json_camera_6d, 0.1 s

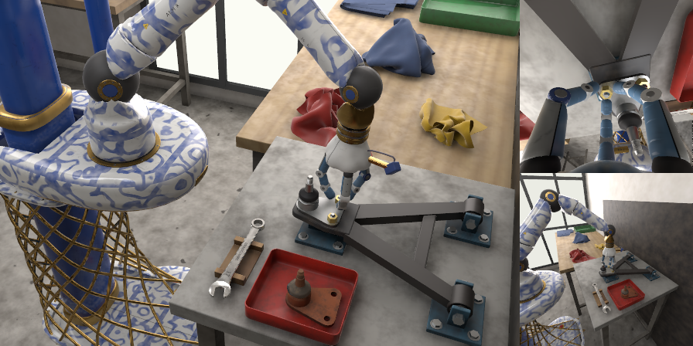R 163 48 1106, -5 79 62, -90 24 -37, 25, tips 0 -21 147, 17 10 146, -17 10 147. Base. Camera 801, 0 -78 -62
{"arm": {"position": [0.163, 0.048, 1.106], "rotation": [0.440, 0.572, -0.693, -0.897, 0.238, -0.373], "gripper": 0.025, "thumb": [0.000, -0.021, 0.147], "index": [0.017, 0.010, 0.146], "middle": [-0.017, 0.010, 0.147]}, "base": [0.000, 0.000, 0.000]}

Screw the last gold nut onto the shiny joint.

{"arm": {"position": [0.163, 0.049, 1.105], "rotation": [0.805, 0.398, -0.440, -0.591, 0.480, -0.648], "gripper": 0.025, "thumb": [0.000, -0.020, 0.146], "index": [0.018, 0.010, 0.146], "middle": [-0.018, 0.010, 0.147]}, "base": [0.000, 0.000, 0.000]}
